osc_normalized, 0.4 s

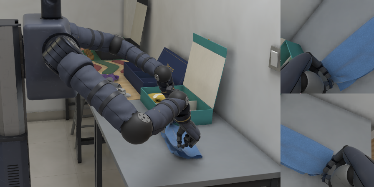R 515 -144 859, -27 30 -92, 95 -8 -31, 0, tips 16 40 123, 17 55 124, 7 44 65, -10 42 58, -22 41 53. L 547 100 859, -30 11 -95, -95 8 31, 0, tips 16 -40 123, 16 -55 124, 7 -45 65, -10 -42 58, -21 -41 53. Base. Camera -38 -1567 1556, 25 92 -31, 97 -25 2

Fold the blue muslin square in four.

[0.000, -0.004, -0.085, -0.011, -0.056, -0.011, 1.00, 0.000, 0.000, 0.000, 0.000, 0.000, 0.000, 0.000, 0.000, 0.000, 0.000, 0.000, 0.000, 0.000, 0.000, 0.000, -0.001, 0.004, -0.082, 0.004, -0.061, -0.001, 1.00, 0.000, 0.000, 0.000, 0.000, 0.000, 0.000, 0.000, 0.000, 0.000, 0.000, 0.000, 0.000, 0.000, 0.000, 0.000, 0.000, 0.000, 0.000]
